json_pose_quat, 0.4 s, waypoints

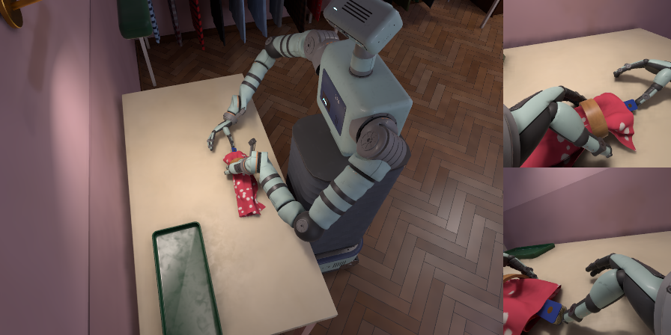R 436 -189 21, 6 85 -53, 100 -3 7, 76, tips 13 -5 105, 18 83 106, 3 84 105. L 391 -69 34, -24 -61 -75, -95 0 31, 79, tips 12 6 104, 17 -86 105, 4 -86 105. Base. Camera 528 728 1133, -14 -57 -81, -97 23 0
{"right": {"position": [0.436, -0.189, 0.021], "rotation": [0.316, -0.614, -0.622, -0.370], "gripper": 0.076, "thumb": [0.013, -0.005, 0.105], "index": [0.018, 0.083, 0.106], "middle": [0.003, 0.084, 0.105]}, "left": {"position": [0.391, -0.069, 0.034], "rotation": [0.331, 0.695, -0.626, 0.123], "gripper": 0.079, "thumb": [0.012, 0.006, 0.104], "index": [0.017, -0.086, 0.105], "middle": [0.004, -0.086, 0.105]}, "base": [0.000, 0.000, 0.000]}

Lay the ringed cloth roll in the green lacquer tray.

{"right": {"thumb": [0.013, -0.006, 0.105]}, "left": {"gripper": 0.045, "thumb": [0.013, -0.005, 0.104], "index": [0.017, -0.069, 0.106], "middle": [0.004, -0.070, 0.105]}}
